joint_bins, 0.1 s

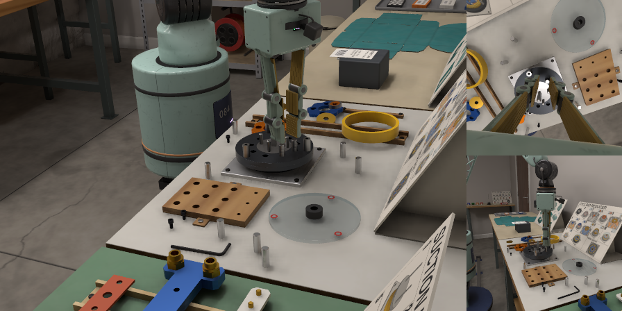R joints 47 32 105 0 43 -16, 533 -536 919, 0 0 -100, -51 -86 0, 27. Torso joints 11. Base. Camera 934 -1604 1413, -39 81 -43, 91 41 -6

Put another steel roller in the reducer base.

122 128 128 128 127 153 38 128 128 128 128
